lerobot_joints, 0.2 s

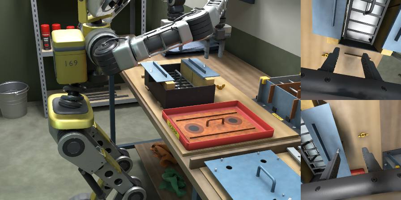R joints 113 17 -99 72 -68 95 -36, 501 -69 169, 0 0 -100, 100 1 0, 52. L joints 129 24 -108 104 -56 82 -17, 375 56 170, 0 -1 -100, -100 -1 0, 52. Torso joints 335. Base. Camera -150 -1295 601, 27 86 -43, 96 -29 2
{"right_j1.pos": 112.9, "right_j2.pos": 17.0, "right_j3.pos": -99.4, "right_j4.pos": 72.2, "right_j5.pos": -68.4, "right_j6.pos": 94.7, "right_j7.pos": -36.5, "right_grip.pos": 47, "left_j1.pos": 128.6, "left_j2.pos": 23.9, "left_j3.pos": -107.9, "left_j4.pos": 104.5, "left_j5.pos": -56.0, "left_j6.pos": 81.5, "left_j7.pos": -16.9, "left_grip.pos": 47, "t1.pos": 334.7, "forward.pos": 0.0, "left.pos": 0.0, "turn_left.pos": 0.0}

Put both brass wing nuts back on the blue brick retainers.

{"right_j1.pos": 110.8, "right_j2.pos": 12.9, "right_j3.pos": -100.2, "right_j4.pos": 62.3, "right_j5.pos": -69.8, "right_j6.pos": 95.0, "right_j7.pos": -42.4, "right_grip.pos": 47, "left_j1.pos": 127.1, "left_j2.pos": 28.9, "left_j3.pos": -110.1, "left_j4.pos": 100.8, "left_j5.pos": -58.7, "left_j6.pos": 84.2, "left_j7.pos": -24.8, "left_grip.pos": 47, "t1.pos": 335.6, "forward.pos": 0.1, "left.pos": 0.0, "turn_left.pos": 0.0}
